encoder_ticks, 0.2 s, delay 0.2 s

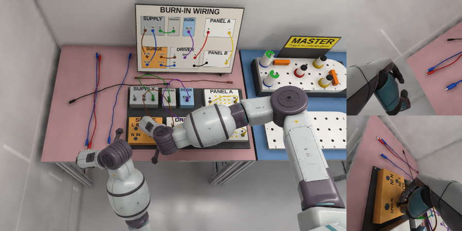R joints 93 20 -109 106 28 -72 58, 655 74 68, 29 -37 -88, 79 62 0, 1, tips 22 48 152, 34 69 154, 8 69 153. L joints 23 2 4 123 -38 -115 47, 541 360 101, -1 1 -100, -27 -96 0, 10, tips 24 -37 134, 26 -80 135, 9 -55 93. Torso joints 551. Base. Camera 216 198 1201, 38 -18 -91, -28 -96 7
3108,2279,803,3258,2371,1227,2709,1,22,48,152,34,69,154,8,69,153,2309,2068,2098,3443,1613,739,2582,10,24,-37,134,26,-80,135,9,-55,93,551,0,0,2048

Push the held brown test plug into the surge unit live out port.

3106,2279,802,3257,2369,1227,2710,0,23,61,148,32,61,151,8,64,151,2308,2068,2098,3442,1613,739,2582,10,24,-36,134,26,-80,135,9,-54,92,551,0,0,2048
